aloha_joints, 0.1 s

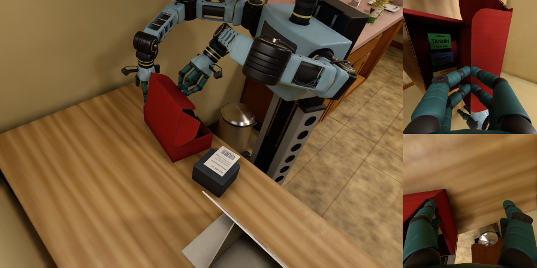R joints 87 41 -96 88 -94 83 -45, 521 -201 873, 1 -5 -100, 5 -100 5, 112, tips 19 -66 131, 19 66 131, -19 67 131, -19 -67 131. L joints 109 6 -102 115 -112 93 119, 423 -29 996, 64 12 -76, 75 13 65, 0, tips 19 6 131, 19 -5 132, -19 -4 131, -19 7 131. Torso joints 667. Base. Camera 714 689 1541, -34 -63 -70, -92 37 11
[1.910, 0.102, -1.773, 2.008, -1.956, 1.626, 2.085, 0.00, 0.019, 0.006, 0.131, 0.019, -0.005, 0.132, -0.019, -0.004, 0.131, -0.019, 0.007, 0.131, 1.513, 0.708, -1.682, 1.535, -1.649, 1.449, -0.784, 1.00, 0.019, -0.066, 0.131, 0.019, 0.066, 0.131, -0.019, 0.067, 0.131, -0.019, -0.067, 0.131, 0.667, 0.000, 0.000, 0.000]

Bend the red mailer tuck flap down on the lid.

[1.902, 0.061, -1.882, 1.999, -2.108, 1.620, 2.154, 0.00, 0.019, -0.002, 0.128, 0.019, 0.008, 0.125, -0.019, 0.008, 0.126, -0.019, -0.005, 0.126, 1.509, 0.680, -1.703, 1.515, -1.670, 1.461, -0.782, 1.00, 0.019, -0.072, 0.128, 0.019, 0.066, 0.131, -0.019, 0.066, 0.131, -0.019, -0.048, 0.135, 0.667, 0.000, 0.000, 0.000]
